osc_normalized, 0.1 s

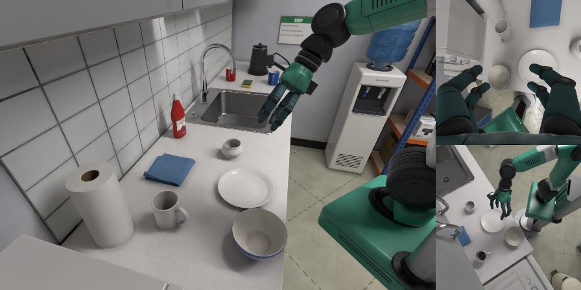R 332 258 1237, 7 55 -83, 74 -59 -33, 80, tips 18 -52 146, 18 44 147, -18 44 147, -18 -44 147. Camera -67 624 1520, 72 -39 -57, -48 -88 0

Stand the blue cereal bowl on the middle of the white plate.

[-0.053, 0.005, -0.134, 0.009, 0.095, -0.014, 0.02, 0.000, 0.020, 0.000, 0.000, -0.022, 0.000, 0.000, -0.022, 0.000, 0.000, 0.022, 0.000]
